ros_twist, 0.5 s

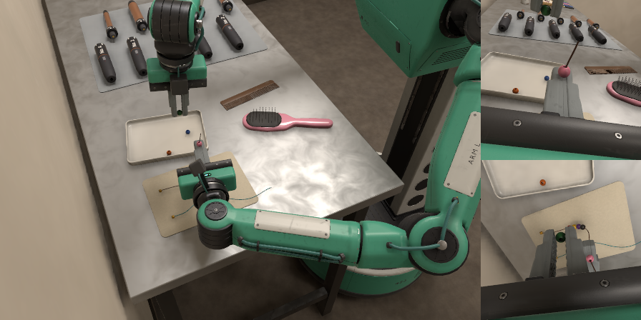R 652 66 178, 9 -2 -100, -99 10 -9, 11. L 630 126 114, -9 -99 -6, -100 9 0, 0. Base. Camera 716 741 789, -18 -62 -76, -95 31 -3

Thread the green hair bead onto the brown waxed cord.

right_twist: {linear: {x: -0.056, y: 0.123, z: 0.029}, angular: {x: -0.02, y: -0.07, z: 0.00}}
right_gripper: {position: 0.008}
left_twist: {linear: {x: 0.000, y: 0.000, z: 0.000}, angular: {x: 0.00, y: 0.00, z: 0.00}}
left_gripper: {position: 0.000}
cmd_vel: {linear: {x: 0.000, y: 0.000}, angular: {z: 0.000}}
